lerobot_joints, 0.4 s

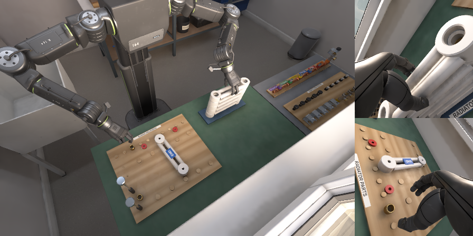R joints 66 87 -97 119 66 -26 9, 410 -326 911, 0 0 -100, 85 52 0, 54, tips 12 6 104, 20 73 106, 5 72 105, -9 34 56, -18 33 50. L joints 57 62 -73 119 34 -73 52, 506 264 959, 1 23 -97, -100 9 1, 46, tips 13 -10 105, 21 -69 106, 6 -70 105, -8 -35 47, -18 -35 43. Torso joints 788. Base. Camera 838 -348 1642, -43 33 -84, 59 81 2
{"right_j1.pos": 65.5, "right_j2.pos": 87.4, "right_j3.pos": -97.2, "right_j4.pos": 119.0, "right_j5.pos": 66.2, "right_j6.pos": -26.2, "right_j7.pos": 9.0, "right_grip.pos": 67, "right_thumb_x.pos": 12.3, "right_thumb_y.pos": 5.8, "right_thumb_z.pos": 104.5, "right_index_x.pos": 19.8, "right_index_y.pos": 72.6, "right_index_z.pos": 105.6, "right_middle_x.pos": 5.3, "right_middle_y.pos": 72.3, "right_middle_z.pos": 105.2, "right_ring_x.pos": -8.7, "right_ring_y.pos": 34.0, "right_ring_z.pos": 55.7, "right_little_x.pos": -18.3, "right_little_y.pos": 32.7, "right_little_z.pos": 50.2, "left_j1.pos": 57.4, "left_j2.pos": 61.8, "left_j3.pos": -73.1, "left_j4.pos": 118.6, "left_j5.pos": 34.1, "left_j6.pos": -72.8, "left_j7.pos": 52.2, "left_grip.pos": 58, "left_thumb_x.pos": 12.9, "left_thumb_y.pos": -10.0, "left_thumb_z.pos": 104.6, "left_index_x.pos": 21.2, "left_index_y.pos": -68.5, "left_index_z.pos": 105.5, "left_middle_x.pos": 5.8, "left_middle_y.pos": -69.6, "left_middle_z.pos": 104.9, "left_ring_x.pos": -8.0, "left_ring_y.pos": -35.1, "left_ring_z.pos": 47.1, "left_little_x.pos": -18.2, "left_little_y.pos": -34.7, "left_little_z.pos": 42.8, "t1.pos": 787.6, "forward.pos": 0.0, "left.pos": 0.0, "turn_left.pos": 0.0}

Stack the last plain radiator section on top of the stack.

{"right_j1.pos": 63.8, "right_j2.pos": 84.8, "right_j3.pos": -98.0, "right_j4.pos": 116.6, "right_j5.pos": 62.7, "right_j6.pos": -24.2, "right_j7.pos": 11.8, "right_grip.pos": 67, "right_thumb_x.pos": 12.4, "right_thumb_y.pos": 6.4, "right_thumb_z.pos": 104.5, "right_index_x.pos": 19.8, "right_index_y.pos": 72.8, "right_index_z.pos": 105.6, "right_middle_x.pos": 5.3, "right_middle_y.pos": 72.4, "right_middle_z.pos": 105.2, "right_ring_x.pos": -8.8, "right_ring_y.pos": 34.1, "right_ring_z.pos": 55.7, "right_little_x.pos": -18.0, "right_little_y.pos": 32.6, "right_little_z.pos": 50.3, "left_j1.pos": 57.3, "left_j2.pos": 61.7, "left_j3.pos": -73.1, "left_j4.pos": 118.4, "left_j5.pos": 34.2, "left_j6.pos": -72.7, "left_j7.pos": 52.0, "left_grip.pos": 59, "left_thumb_x.pos": 12.9, "left_thumb_y.pos": -9.0, "left_thumb_z.pos": 104.6, "left_index_x.pos": 21.5, "left_index_y.pos": -69.7, "left_index_z.pos": 105.5, "left_middle_x.pos": 6.3, "left_middle_y.pos": -70.7, "left_middle_z.pos": 105.2, "left_ring_x.pos": -8.2, "left_ring_y.pos": -34.3, "left_ring_z.pos": 47.1, "left_little_x.pos": -17.9, "left_little_y.pos": -34.7, "left_little_z.pos": 42.8, "t1.pos": 787.6, "forward.pos": 0.0, "left.pos": 0.1, "turn_left.pos": 0.0}
